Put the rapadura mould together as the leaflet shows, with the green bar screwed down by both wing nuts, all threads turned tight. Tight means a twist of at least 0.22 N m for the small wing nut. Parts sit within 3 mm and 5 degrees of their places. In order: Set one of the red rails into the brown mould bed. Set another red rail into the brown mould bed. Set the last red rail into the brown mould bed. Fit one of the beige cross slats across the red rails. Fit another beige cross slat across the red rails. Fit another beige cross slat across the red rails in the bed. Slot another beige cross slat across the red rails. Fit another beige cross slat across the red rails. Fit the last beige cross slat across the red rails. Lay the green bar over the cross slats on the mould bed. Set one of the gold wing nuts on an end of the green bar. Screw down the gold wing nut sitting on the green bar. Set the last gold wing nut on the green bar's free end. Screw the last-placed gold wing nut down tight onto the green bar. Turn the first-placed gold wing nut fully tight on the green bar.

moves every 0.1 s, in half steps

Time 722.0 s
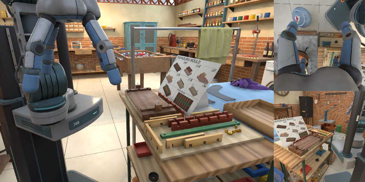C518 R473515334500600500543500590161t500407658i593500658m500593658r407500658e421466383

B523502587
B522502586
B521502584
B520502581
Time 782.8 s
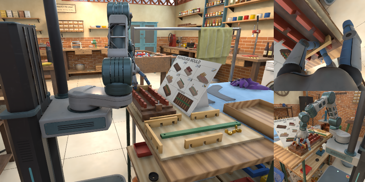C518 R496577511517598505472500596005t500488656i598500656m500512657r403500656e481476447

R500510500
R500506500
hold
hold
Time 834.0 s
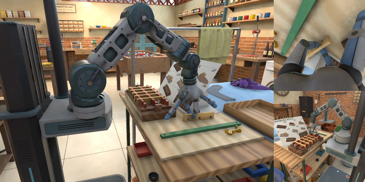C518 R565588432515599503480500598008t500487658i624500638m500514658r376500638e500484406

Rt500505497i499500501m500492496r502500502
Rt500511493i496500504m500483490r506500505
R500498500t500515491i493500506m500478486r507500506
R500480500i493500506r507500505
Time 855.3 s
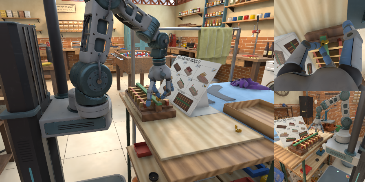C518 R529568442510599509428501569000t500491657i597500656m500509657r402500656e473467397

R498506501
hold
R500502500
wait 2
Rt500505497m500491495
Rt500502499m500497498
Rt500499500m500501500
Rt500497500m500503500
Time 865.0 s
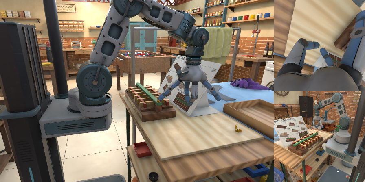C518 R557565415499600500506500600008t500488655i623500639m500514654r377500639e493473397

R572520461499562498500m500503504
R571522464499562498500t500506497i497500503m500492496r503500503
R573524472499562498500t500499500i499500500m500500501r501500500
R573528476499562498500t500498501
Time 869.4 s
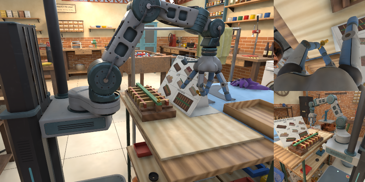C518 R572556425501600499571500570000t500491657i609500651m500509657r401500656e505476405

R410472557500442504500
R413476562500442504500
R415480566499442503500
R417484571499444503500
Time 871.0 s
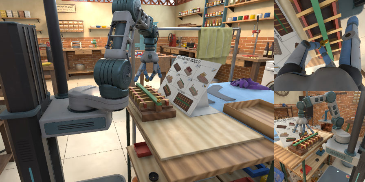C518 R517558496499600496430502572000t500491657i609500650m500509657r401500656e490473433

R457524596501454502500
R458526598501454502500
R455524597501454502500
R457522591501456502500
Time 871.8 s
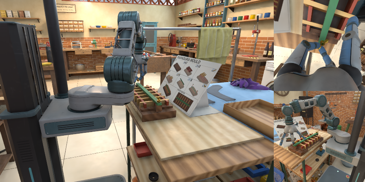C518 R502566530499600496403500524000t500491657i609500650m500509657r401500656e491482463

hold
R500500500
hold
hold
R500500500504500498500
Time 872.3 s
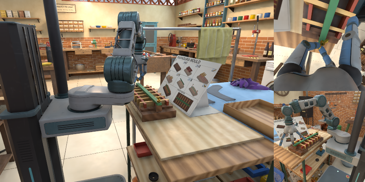C518 R502566530499600496403500525000t500491657i609500650m500509657r401500656e491483464

R501502497504500496500
R501504497
R500506500
R500506500
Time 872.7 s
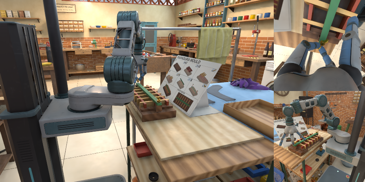C518 R503567530501600498403501525000t500491657i609500650m500509657r401500656e490482463

R500506500
R500504500
R500504500
R500504500
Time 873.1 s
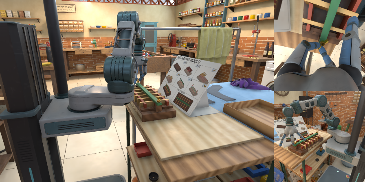C518 R502568530501600498403501525000t500491657i609500650m500509657r401500656e490483463

R500504500
hold
hold
R499496498504500498500
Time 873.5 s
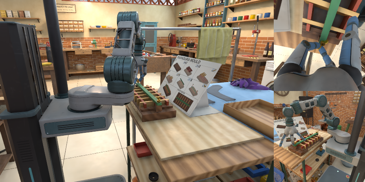C518 R502569530501600498403501525000t500491657i609500650m500509657r401500656e490483463

R499490498505500497500
R499490498508500498500
R499494498508500498500
R501496497507500496500
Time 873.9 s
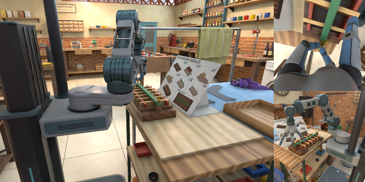C518 R502567530503600503403502525000t500491657i609500650m500509657r401500656e489481460

R499498498505500497500
R500498500504500498500
hold
hold
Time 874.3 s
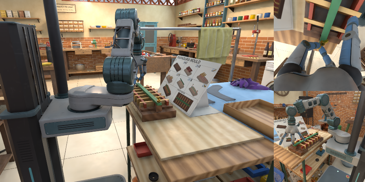C518 R502567530504600506403503525000t500491657i609500650m500509657r401500656e489480458

hold
R500500500496500502500
R501500502493500504500
R501500502490500503500
R501500502492500502500
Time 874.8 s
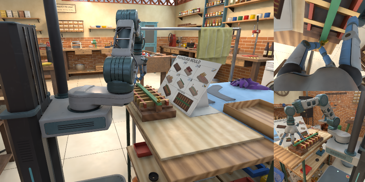C518 R503567530503600501403502525000t500491657i609500650m500509657r401500656e489481460

R500506500
R499510498498500501500
R499508498
hold
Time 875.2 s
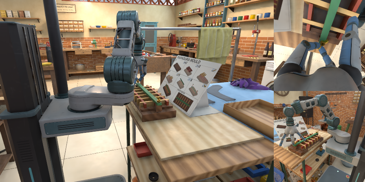C518 R502568530502600499403502525000t500491657i609500650m500509657r401500656e490482462

R501502502
hold
hold
R498500501
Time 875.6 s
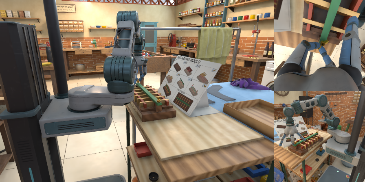C518 R503568530502600499403502525000t500491657i609500650m500509657r401500656e490482462

hold
R499500498
Rm500488494r499500499
R501498497
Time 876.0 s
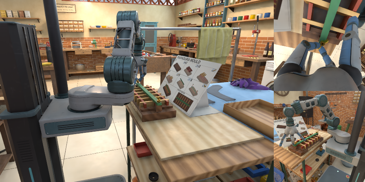C518 R502568530502600499403502525000t500491657i609500650m500509657r401500656e490482462

R500496500
R500494500r502500501
hold
R500502500
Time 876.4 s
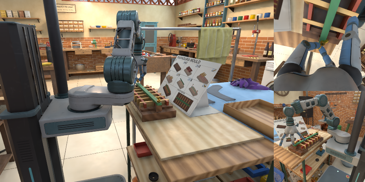C518 R502568530502600499403502525000t500491657i609500650m500509658r402500656e490482462

R500506500
R500506500
R500504500
hold
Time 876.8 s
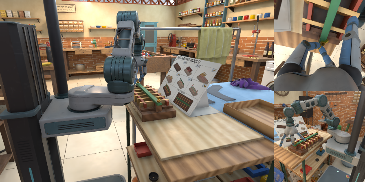C518 R502569530502600499403502525000t500491657i609500650m500509658r402500656e490482462

hold
Rt500504498m500494497
Rt500500501m500501500
Rt500498500m500502500
R500502500t500496500m500504500
Rt500489499i504500497m500511499r492500496
Rt500480499i507500495m500522499r485500491
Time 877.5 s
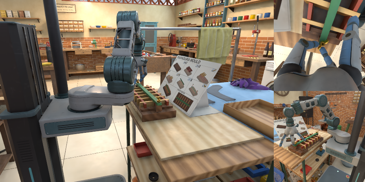C518 R502569530502600499403502525016t500482657i611500649m500517657r398500654e490482462

Rt500480500m500521500r482500488
Ri506500495m500514500r483500488
Ri506500495
Rt500499500i506500495r492500494
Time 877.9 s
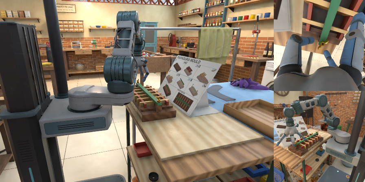C518 R502569530502600499403502525050t500465657i618500643m500534657r379500641e490482462

R504498500501500502500i506500494
R510496502502500504500i505500496
R516496501
R517498498r499500499
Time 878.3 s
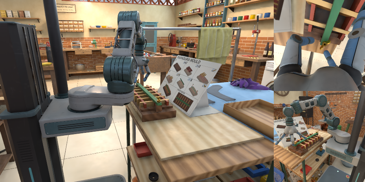C518 R505568530500600500403500525050t500465657i624500638m500535657r377500639e491482462

R515498495
R512500489e505506493
R518500491
R529500499500502500500
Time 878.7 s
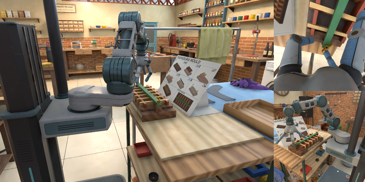C518 R508568528500600500403500525050t500465657i624500638m500535657r376500639e492483461

R536500500
R536502486500502500500
R528500472500502500500m500496499
R517500462500504500500m500495499
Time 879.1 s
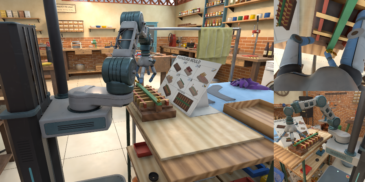C518 R514568525500600500404500526054t500465657i624500638m500538658r376500639e495483459

R500500460m500494499
R482500460500502500500m500494499
R469500471
R459502485498500501500
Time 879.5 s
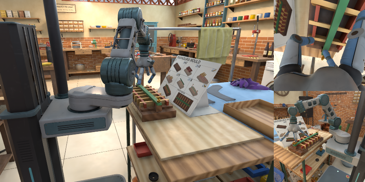C518 R511568519500600501404500528045t500465657i624500638m500529656r376500638e493480453

R459502503498502501500m500503501
R463502521m500505501
R477500534m500507502
R494500541500502500500m500508502
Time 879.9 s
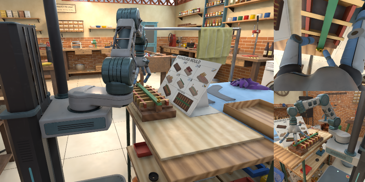C518 R505568523500600500404500529047t500465657i624500638m500531657r376500638e491480455

R512500537m500507502
R526500529m500505501
R535500516500502500500
R538500501500504500500
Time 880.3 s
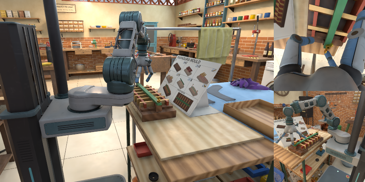C518 R510568528499600500405500531056t500465657i624500638m500540659r376500638e493483461

R535502485m500497499
R528500470502504499500m500495499
R514500461m500493498
R498500456499502498500m500492498e494492465
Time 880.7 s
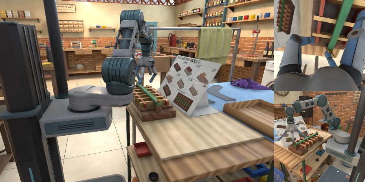C518 R515568523500600501406500533054t500465657i624500638m500538658r376500638e495482457

R478502457m500492498e485494470
R467502470498502501500m500494499
R459502490
R458502506m500502501
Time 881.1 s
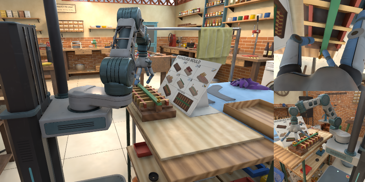C518 R508569518500600500406500535043t500465657i624500638m500527655r376500638e492480452

R466502522499500498500m500505502
R479502533m500507502
R495502538500502500500m500509503
R513500538m500509502
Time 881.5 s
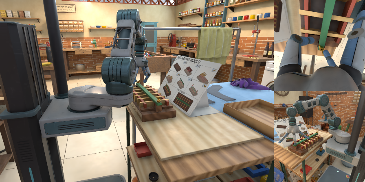C518 R505569525500600500407500536049t500465657i624500638m500534657r376500638e491481457

R526500529500504500500
R536500518
R539500498
R536500482502502499500m500498500
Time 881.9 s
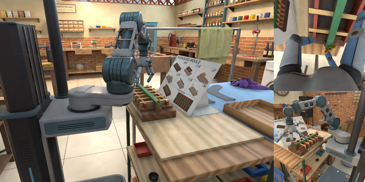C518 R512569527500600500407500537057t500465657i624500638m500541659r376500638e494483461

R527500469502504499500m500495499
R511500461500504500500m500493499
R494500458m500492498
R477502458498500501500m500492498
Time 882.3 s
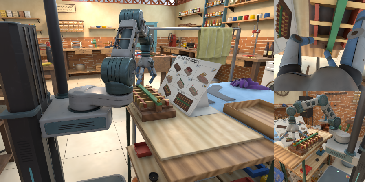C518 R514569520500600501408500540050t500465657i624500638m500535657r376500638e494481455

R464500473498500501500m500495499
R457502490498500501500
R460502509
R467502523499502498500m500504501
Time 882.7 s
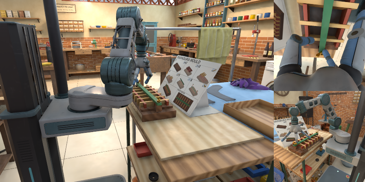C518 R506569519500600500409500541043t500465657i624500638m500528656r376500638e491479452

R480502535m500506502
R496502540500502500500m500508502
R515500537m500508502
R530500528500502500500m500506501
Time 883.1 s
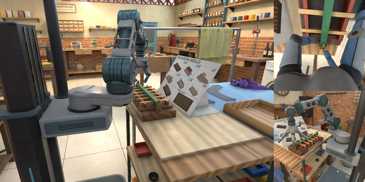C518 R506569526500600500409500542052t500465657i624500638m500536658r376500638e491481458

R538500512500504500500m500503501
R539500498e515512495
R533500481m500497500
R524500468500502500500m500495499
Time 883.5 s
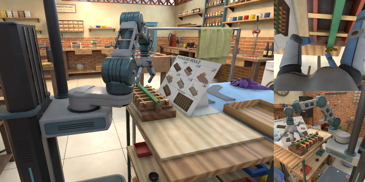C518 R513569525500600500410500543057t500465657i624500638m500541659r376500638e494484459

R510500461500504500500m500493498
R492500457m500492498
R475502459m500492498
R462500474500500500500
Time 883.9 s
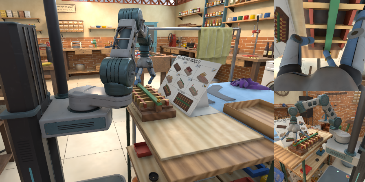C518 R511569517500600500411500546047t500465657i624500638m500531656r376500638e493481452

R457502495
R461502511497502499500m500502501
R470502524m500505501
R482502536500502500500m500507502
